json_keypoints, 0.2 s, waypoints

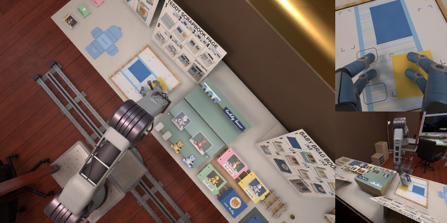R 674 235 33, 7 57 -82, 97 -21 -7, 61, tips 18 -38 147, 18 39 147, -18 36 145, -18 -39 146. Base. Camera 620 -13 1192, 3 6 -100, 75 -66 -1
{"arm": {"points": [665.1, 166.3, 130.9, 634.2, 243.6, 35.5, 713.0, 226.3, 30.2], "thumb": [18.4, -38.3, 146.6], "index": [18.4, 38.5, 146.8], "middle": [-18.4, 36.0, 144.9], "ring": [-18.4, -39.0, 146.4]}, "base": [0.0, 0.0, 0.000]}

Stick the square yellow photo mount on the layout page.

{"arm": {"points": [656.0, 167.7, 147.4, 629.6, 244.2, 49.9, 708.8, 226.4, 48.3], "thumb": [18.4, -38.7, 146.6], "index": [18.4, 38.9, 146.8], "middle": [-18.4, 40.4, 147.7], "ring": [-18.4, -39.3, 146.8]}, "base": [0.0, -0.1, 0.000]}
